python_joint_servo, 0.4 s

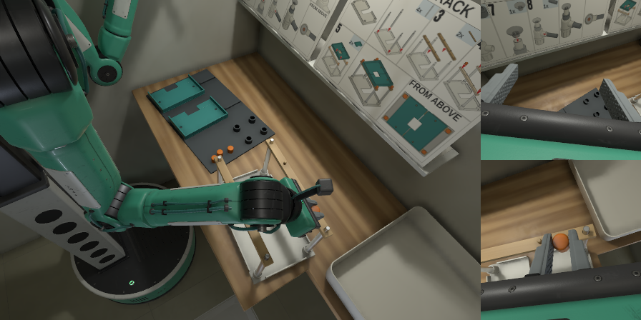R joints -4 -2 44 126 23 -81 153, 441 -511 1041, 70 -17 -69, -23 -97 1, 21. L joints 15 -4 2 135 25 -93 157, 556 154 1233, 75 -45 -48, -54 -84 -6, 110. Torso joints 848. Base. Camera 137 -609 1610, 34 44 -83, 84 -54 6
right.servo_j([-0.062, -0.036, 0.776, 2.197, 0.398, -1.407, 2.679])
right.gripper.move(0.021)
left.servo_j([0.257, -0.066, 0.031, 2.349, 0.444, -1.628, 2.745])
left.gripper.move(0.110)
torso.move(0.848)
base.move(0.000, 0.000, 0.000)

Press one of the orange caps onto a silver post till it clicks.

right.servo_j([-0.032, 0.013, 0.804, 2.121, 0.429, -1.395, 2.655])
right.gripper.move(0.000)
